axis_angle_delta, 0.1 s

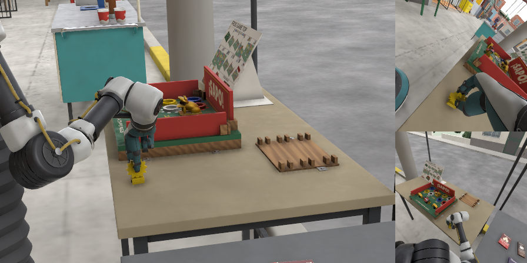R 386 -259 48, 0 0 -100, 63 78 0, 5, tips 15 38 124, 23 57 126, 7 57 125, -10 41 58, -21 39 53. Base. Camera -688 -1201 600, 78 54 -31, 56 -83 -4

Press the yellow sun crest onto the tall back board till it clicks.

position: 0.0 0.0 0.4; gripper: 0.0; thumb: 0.2 1.9 -0.8; index: -0.2 -1.1 -0.4; middle: -0.1 -1.0 -0.5; ring: 0.0 0.1 -0.1; little: 0.0 0.0 -0.1
base: 0.0 0.0 0.0
